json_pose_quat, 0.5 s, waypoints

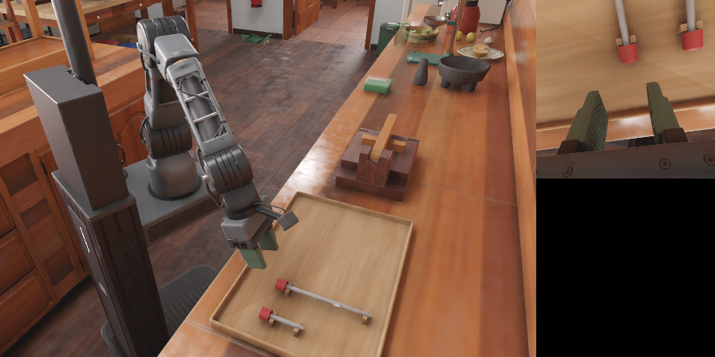R -20 -485 82, 13 -30 -94, -93 -37 -1, 43. Base. Camera -381 -911 643, 55 61 -57, 74 -67 -1
{"arm": {"position": [-0.020, -0.485, 0.082], "rotation": [0.090, 0.815, -0.555, 0.139], "gripper": 0.043}, "base": [0.000, 0.000, 0.000]}

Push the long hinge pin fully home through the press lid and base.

{"arm": {"position": [-0.026, -0.485, 0.080], "rotation": [0.087, 0.823, -0.543, 0.140]}, "base": [0.000, 0.000, -0.001]}
